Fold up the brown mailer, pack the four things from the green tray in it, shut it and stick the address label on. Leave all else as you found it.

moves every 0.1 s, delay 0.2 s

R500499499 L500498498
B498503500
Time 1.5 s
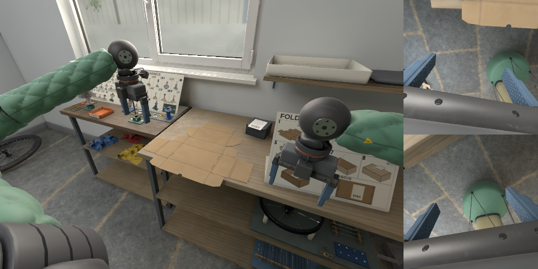C532 R566600327500600500580500441110e671560258 L443579398500600500581500441110e343570335

B492511500
R499498498 B484522500
B477532500
L496499499 B472539500
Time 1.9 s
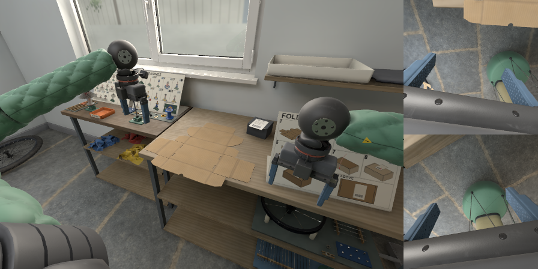C532 R564601327500600500580500441110e668560259 L442579398499600500581500441110e341570335

B469543500
B468544500
B470541500
B473536500
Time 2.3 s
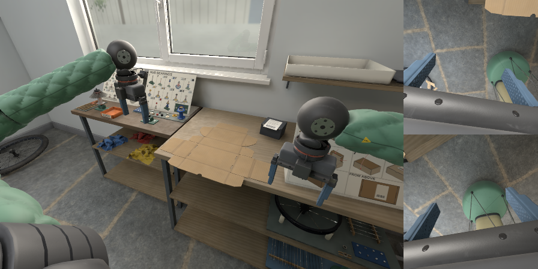C532 R566600327501600500581499441110e671560259 L443579398500600500581500441110e344570335

B479529501
B488517501
B495507501
hold
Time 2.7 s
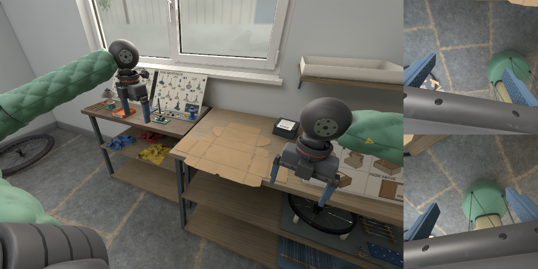C532 R567600327501600500580499441110e673560258 L444579398500600500581500441110e346569336

hold
hold
hold
hold
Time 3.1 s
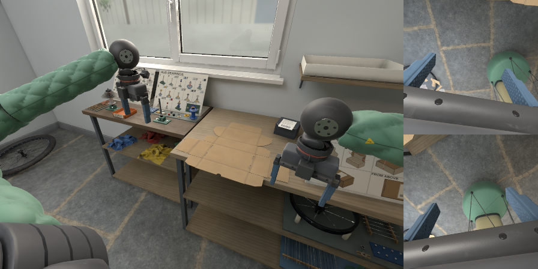C532 R566600327500600500580500441110e670560258 L443579398500600500580500441110e343569336

hold
hold
hold
hold
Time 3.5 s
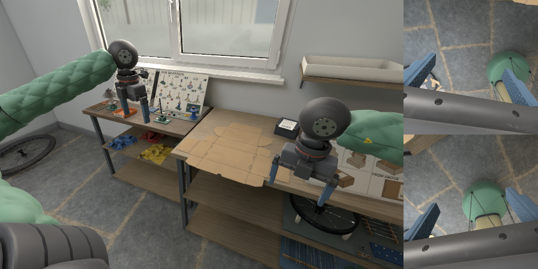C532 R566600327500600500580500441110e671560258 L443579398500600500581500441110e344569335

R498502514500519500484 L510507495504508496460
R496506530500538500500 L521516492507516492460e499513496
R495508537500545500500 L527519494508521491460e500515498
R496507536501544500500 L529517497508523493460e503508503
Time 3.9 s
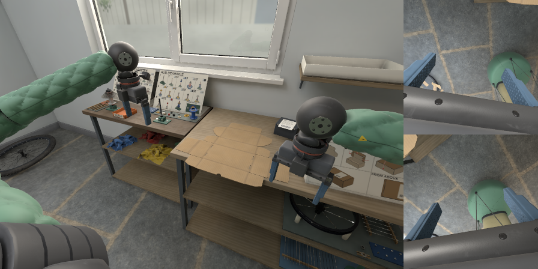C532 R565602333500600499561499421094e668560263 L447583396506600504573499432102e343572334

R497507536501545500500 L531515499507524495468e504499507
R497507535501545500500 L531512501506524496500e507491511
R497507535501545500500 L531512502506524497500e508491513
R496507536501546500500 L530514501506523498500e510490515
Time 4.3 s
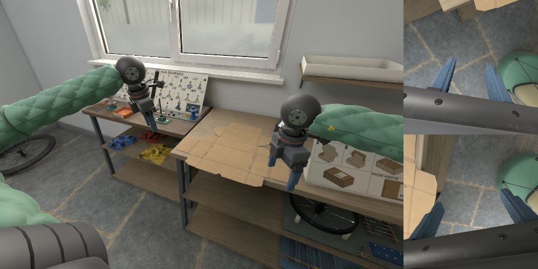C532 R564606349500600499499499400094e662560271 L460590396516598510546502411048e344573336

R495508536501545500500 L529515499506520499500
R496507536501545500500 L528516498506518500500
R496506535501545500500 L528517497507516501500
R496507536500546500500 L528518495507514501500
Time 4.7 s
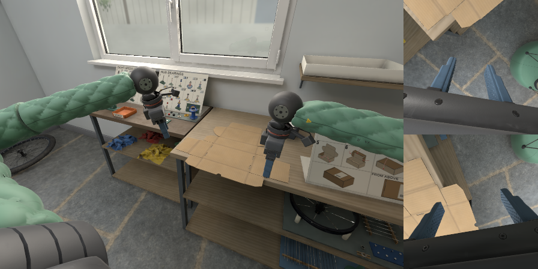C532 R562609365500600500437500423094e655561279 L473597396521597512516509402048e348569341

R496507536500546500500 L526518494507512501500
R496507536501546499500 L525519493507511501500
R496507536501545499500 L524519492507511502500
R496507536501545500500 L524519492507510502500
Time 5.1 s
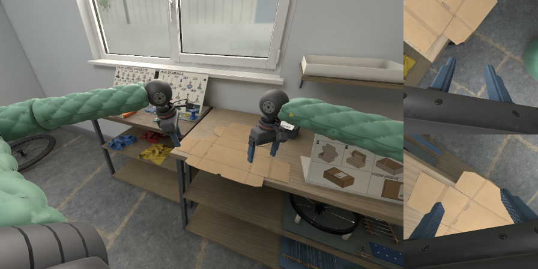C532 R560613381500600499402500480094e646563288 L484606395522596518497519402048e352563347

R497507536501545500500 L523519492507509502500
R497507535501545500500 L523520491507509502500e519476519
R496506535501545500500 L522521491507508502500
R495506535501545500500 L522520492507508503500
